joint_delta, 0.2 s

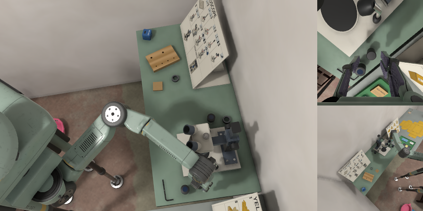R joints -83 109 96 91 71 84 -92, 664 326 80, 0 0 -100, 100 -9 0, 56. Torso joints 598. Base. Camera 730 127 1295, -30 30 -90, 84 54 -10

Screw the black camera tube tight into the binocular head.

R500497502501503498498500 B500500500
